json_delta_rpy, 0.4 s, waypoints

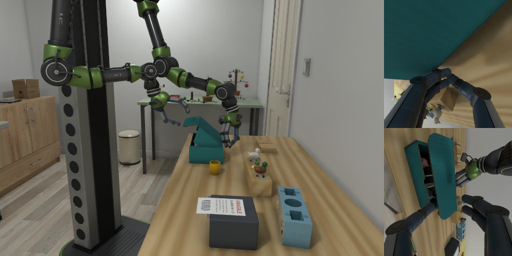R 383 36 185, 76 29 -58, 54 21 82, 51, tips 0 -35 145, 12 34 146, -12 33 147. L 575 111 68, 4 -52 -85, 52 74 -42, 0, tips 0 7 145, 12 -3 146, -12 -3 146. Base. Camera 923 -987 423, -42 87 -24, 90 44 1

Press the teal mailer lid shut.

{"right": {"position": {"x": 0.3, "y": -0.6, "z": 16.9}, "rotation": {"roll": 0.0, "pitch": -0.1, "yaw": 0.0}, "thumb": {"thumb_x": 0.0, "thumb_y": -0.3, "thumb_z": 0.0}, "index": {"index_x": 0.0, "index_y": 0.1, "index_z": 0.0}, "middle": {"middle_x": 0.0, "middle_y": 0.4, "middle_z": 0.1}}, "left": {"position": {"x": -0.1, "y": -0.4, "z": -1.0}, "rotation": {"roll": 0.1, "pitch": -0.1, "yaw": 0.0}, "thumb": {"thumb_x": 0.0, "thumb_y": -1.9, "thumb_z": -0.8}, "index": {"index_x": 0.0, "index_y": 1.3, "index_z": -0.8}, "middle": {"middle_x": 0.0, "middle_y": 1.3, "middle_z": -0.6}}, "base": {"forward": 0.0, "left": -0.1, "turn_left": 0.0}}
